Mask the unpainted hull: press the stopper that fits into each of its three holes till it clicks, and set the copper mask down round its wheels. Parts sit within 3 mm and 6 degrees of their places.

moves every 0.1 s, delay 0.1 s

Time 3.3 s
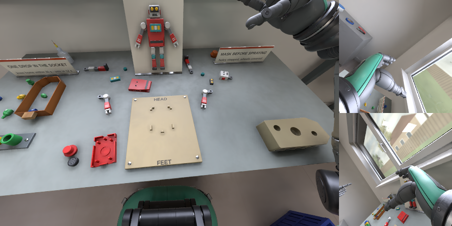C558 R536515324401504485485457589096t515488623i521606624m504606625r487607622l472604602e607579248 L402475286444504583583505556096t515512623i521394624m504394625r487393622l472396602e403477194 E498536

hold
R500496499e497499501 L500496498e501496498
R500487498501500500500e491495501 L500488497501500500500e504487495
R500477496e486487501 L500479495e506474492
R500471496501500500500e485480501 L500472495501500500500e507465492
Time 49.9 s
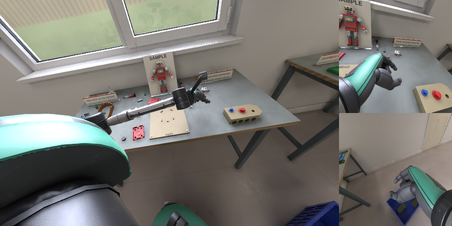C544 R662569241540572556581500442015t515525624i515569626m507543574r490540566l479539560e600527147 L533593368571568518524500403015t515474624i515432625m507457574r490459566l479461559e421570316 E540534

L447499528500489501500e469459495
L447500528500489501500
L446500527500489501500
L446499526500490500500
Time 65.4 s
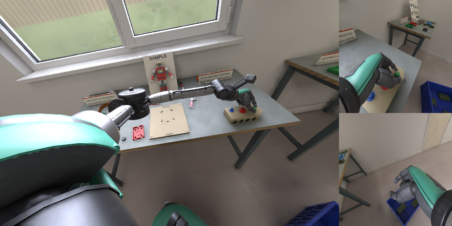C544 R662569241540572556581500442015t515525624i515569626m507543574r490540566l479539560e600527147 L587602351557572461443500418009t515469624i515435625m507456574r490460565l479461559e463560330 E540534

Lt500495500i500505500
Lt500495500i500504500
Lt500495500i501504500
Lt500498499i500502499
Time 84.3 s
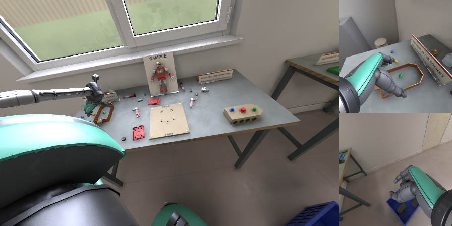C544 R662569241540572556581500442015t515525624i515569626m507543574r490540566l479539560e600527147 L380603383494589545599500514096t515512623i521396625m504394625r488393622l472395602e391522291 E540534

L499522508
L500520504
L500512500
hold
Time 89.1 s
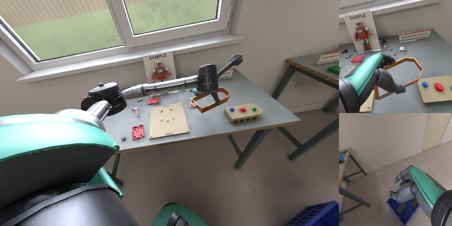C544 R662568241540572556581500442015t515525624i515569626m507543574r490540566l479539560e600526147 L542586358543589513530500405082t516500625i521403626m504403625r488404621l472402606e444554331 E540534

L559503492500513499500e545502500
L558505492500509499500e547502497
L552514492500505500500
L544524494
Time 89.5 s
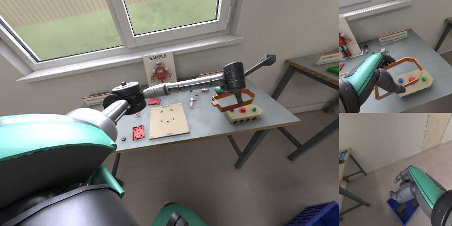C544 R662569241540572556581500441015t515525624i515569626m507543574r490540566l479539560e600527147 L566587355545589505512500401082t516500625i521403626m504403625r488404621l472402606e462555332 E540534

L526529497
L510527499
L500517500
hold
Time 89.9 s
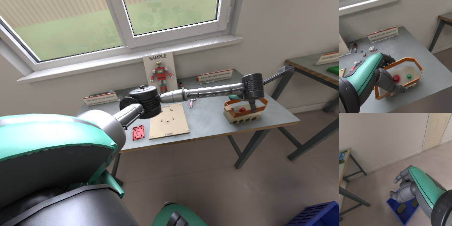C544 R662569241540572556581500442015t515525624i515569626m507543574r490540566l479539560e600527147 L578597353545589504510500400082t516500625i521403626m504403625r488404621l472402606e473560329 E540534

L499500500t498489500l499499499
hold
hold
hold
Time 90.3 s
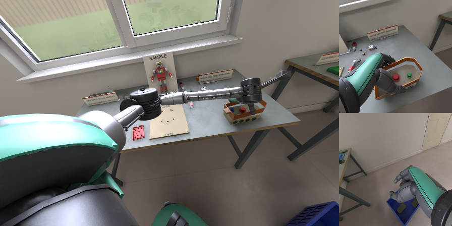C544 R662569241540572556581500442015t515525624i515569626m507543574r490540566l479539560e600527147 L578599353545589504510500401082t515500625i521403626m504403625r488404621l472403606e473560328 E540534

hold
L500500500500501503500
L501501499499504508500
L502502499499504509500
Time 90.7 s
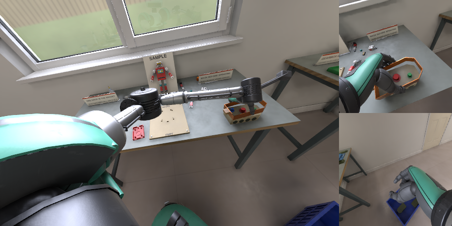C544 R662569241540572556581500442015t515525624i515569626m507543574r490540566l479539560e600527147 L578599353543590504509500400082t515500625i521403626m504403625r488404621l472403606e474560328 E540534

L501503500
L500505500500501502500
L499505500
L500505500
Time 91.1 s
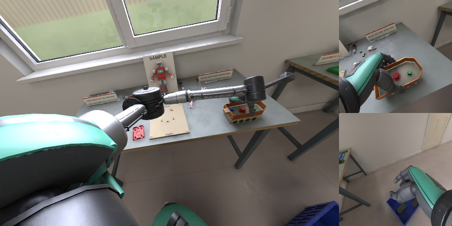C544 R662569241540572556581500442015t515525624i515569626m507543574r490540566l479539560e600527147 L579601353536593502506499400082t515500625i521403626m504403625r488404621l472403606e476559328 E540534

L500505500t500488501i501506501r500503501
L500506500e500499501
L499506500
L499505500
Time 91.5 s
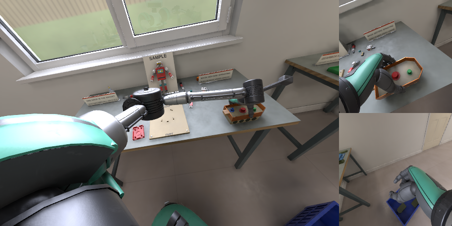C544 R662569241540572556581500442015t515525624i515569626m507543574r490540566l479539560e600526147 L578603353536593502506500400082t516500625i521403626m504403625r488404622l472403606e476560328 E540534

L500505500i500506501r500502500
L500505500
L500506500
L500506500
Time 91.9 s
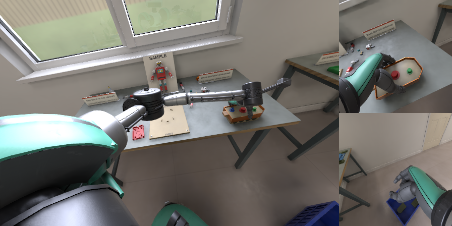C544 R662568241540572556581500442015t515525624i515569626m507543574r490540566l479539560e600526147 L578606353536593502506500400082t516500625i521403626m504403625r488404622l472404606e476560328 E540534

L500506499
L499505499
L499505499
L499505500
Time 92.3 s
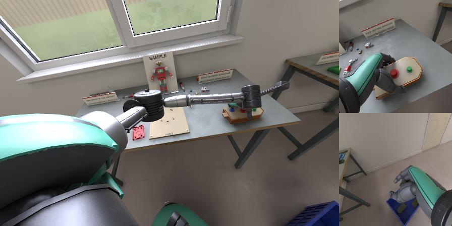C544 R662569241540572556581500442015t515525624i515569626m507543574r490540566l479539560e600526147 L578608353536593502506499400082t516500625i521403626m504403625r488404622l472403606e476561327 E540534

L500506500
L500507500
L500506499
hold
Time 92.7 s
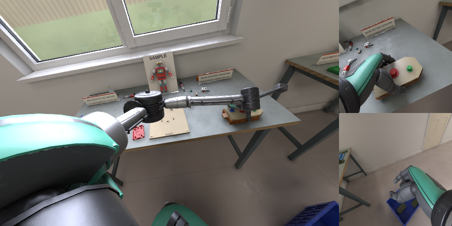C544 R662569241540572556581500442015t515525624i515569626m507543574r490540566l479539560e600526147 L579610353536593502506500400082t516500625i521403626m504403625r488404622l473402605e476562327 E540534

hold
Lt499489501l499499500
L500501500t500495500i500502500m500501500r500501500
Lt500501500i500499500m500499500r500499500l501500500
L500498500t500501500i500499500l501500500
L500488500t500501500i500498500m500498500r500498500
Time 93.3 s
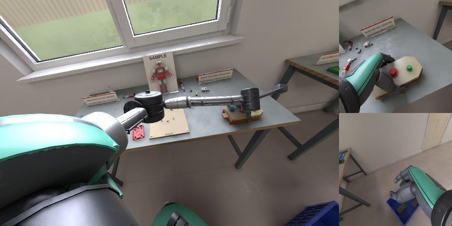C544 R662569241540572556581500442015t515525624i515569626m507543574r490540566l479539560e600526147 L578611353536593502506500400085t516502624i521402626m504402625r488403622l473400605e476563327 E540534

L499475500t500502500i500498500m500497500r500497500l499498499
L498460499t500504500i500497500m500496500r500496500l499497498e498484506
L495453496t500509499i500495499m500493500r500492500l499494497e496481508
L485456488i500496499r500493500e488483509
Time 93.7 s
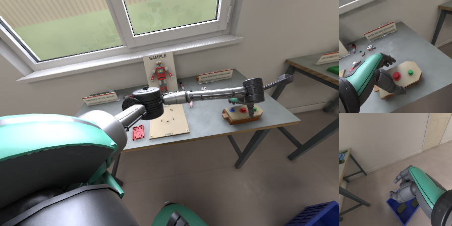C544 R662569241540572556581500442015t515525624i515569626m507543574r490540566l479539560e600526147 L578600352537593502506500400092t516506624i521398626m504398625r488399622l473400604e476560328 E540534

L473465480t499505499i500497499l499496498e478489508
L465471474e472493507
L464476473e472494506
L467482475
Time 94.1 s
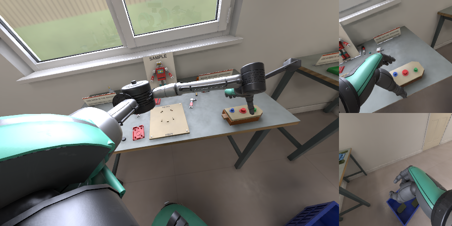C544 R662569241540572556581500442015t515525624i515569626m507543574r490540566l479539560e600527147 L567586345537593502506500400096t515512623i521395624m504394625r488393622l472395602e469555331 E540534

L474486480
L485492488
hold
hold
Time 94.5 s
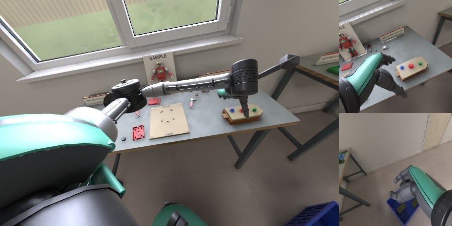C544 R662569241540572556581500442015t515525624i515569626m507543574r490540566l479539560e600527147 L559581338537593502506500400096t515512623i521395624m504394625r488393622l472395602e461553332 E540534

hold
hold
hold
hold
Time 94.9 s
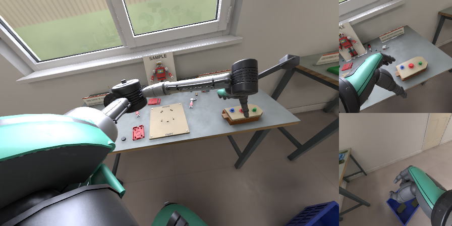C544 R662569241540572556581500442015t515525624i515569626m507543574r490540566l479539560e600527147 L559581338536593502506500400096t515512623i521395624m504394625r488393622l472395602e461553332 E540534

hold
hold
hold
hold
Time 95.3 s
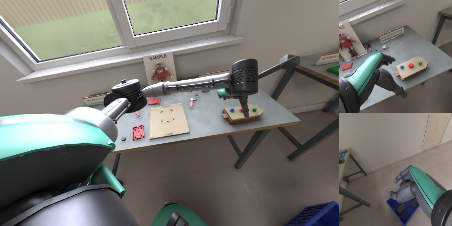C544 R662569241540572556581500442015t515525624i515569626m507543574r490540566l479539560e600527147 L559581338536593502506500400096t515512623i521395624m504394625r488393622l472395602e461553332 E540534

done
